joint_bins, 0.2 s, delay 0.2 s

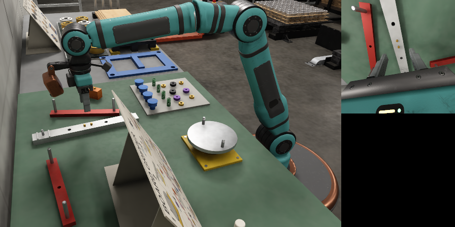R joints 7 21 77 0 81 -10, 863 -103 105, 0 0 -100, -5 100 0, 56. Base. Camera 941 796 632, -34 -77 -54, -92 38 4

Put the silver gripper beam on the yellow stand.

128 128 130 128 126 128 129 128 128 128
